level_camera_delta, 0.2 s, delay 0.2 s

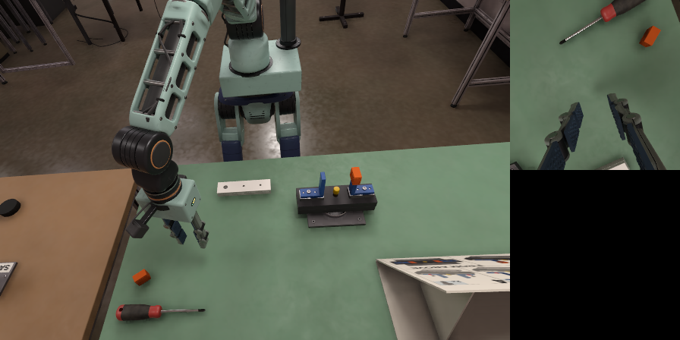R -205 584 295, 0 100 -4, -97 0 23, 42. Base. Camera 705, -8 77 63, 99 10 0

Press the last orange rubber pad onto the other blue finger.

R391528464491554504500 B500500500
